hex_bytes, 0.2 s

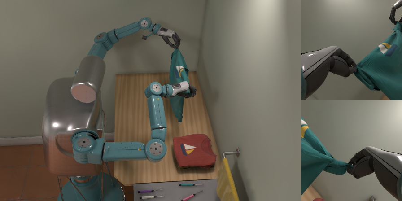R 210 1071 1113, 54 82 18, 78 -57 25, 2, tips 16 44 122, 22 60 125, 4 60 124. L 162 1038 1485, 53 82 -22, -76 57 31, 0, tips 15 -43 123, 21 -56 125, 4 -52 123. Base. Camera 2220, 1 71 71, 100 -2 0

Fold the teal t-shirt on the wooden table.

7DE8ED89E800800800FFF800800800800800800800800800763732871800800800FFF800800800800800800800800800800800800
